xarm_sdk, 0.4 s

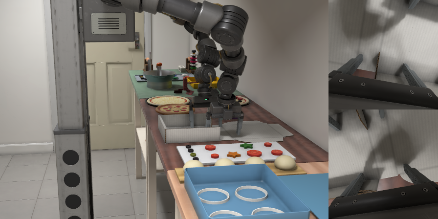R 466 -90 28, -1 21 -98, 100 6 0, 110. L 425 55 17, 1 -20 -98, -100 -6 0, 110. Base. Camera 111 -1696 539, 8 97 -25, 100 -8 0
right.set_servo_cartesian([466.0, -89.7, 28.0, 180.0, -11.9, 93.4])
right.set_gripper_position(849)
left.set_servo_cartesian([425.3, 55.1, 16.5, -180.0, -11.7, -86.4])
left.set_gripper_position(850)
base.move(0.0, 0.0, 0.0)

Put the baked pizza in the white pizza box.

right.set_servo_cartesian([440.5, -87.3, 30.0, 180.1, -11.9, 93.5])
right.set_gripper_position(850)
left.set_servo_cartesian([425.5, 52.5, 11.9, -179.7, -12.1, -86.4])
